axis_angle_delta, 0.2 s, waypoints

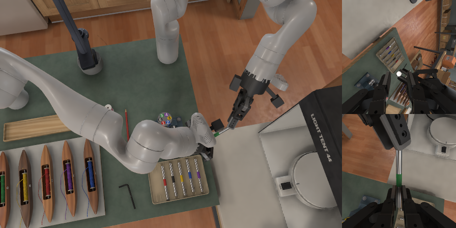R 508 311 214, -6 57 -82, 99 11 0, 9. L 484 397 257, 49 -52 -70, 56 -43 71, 31. Camera 632 153 938, -31 10 -95, 32 95 0

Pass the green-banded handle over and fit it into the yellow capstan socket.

right position: 0.0 0.0 0.0; gripper: 0.0
left position: 0.6 -0.5 -0.9; rotation: 0.36 -0.76 0.54 0.2
